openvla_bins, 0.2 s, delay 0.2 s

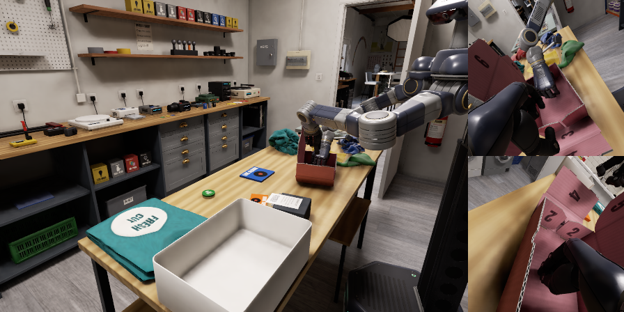R 447 76 1338, 0 95 33, -56 27 -78, 0, tips 13 44 123, 21 49 125, 4 49 124, -12 51 121, -28 53 109. L 368 -16 1151, 17 93 34, -35 37 -86, 23, tips 18 -19 106, 17 -70 107, 6 -43 74, -10 -40 66, -22 -39 59. Base. Camera 1336, -1 -94 -33

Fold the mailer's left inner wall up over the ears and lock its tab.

128 128 128 128 128 128 1 128 128 128 128 128 128 128 128 128 128 128 128 128 128 128 119 134 107 128 128 128 47 128 126 128 128 128 128 128 128 128 128 128 128 128 128 128 128 128 128
